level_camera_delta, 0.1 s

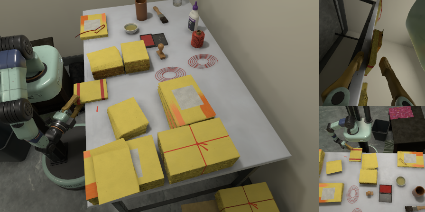R -367 710 548, 31 0 95, 0 -100 0, 42. Camera 717, 0 80 59, 100 0 0

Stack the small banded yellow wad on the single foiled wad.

R500500500500500500460
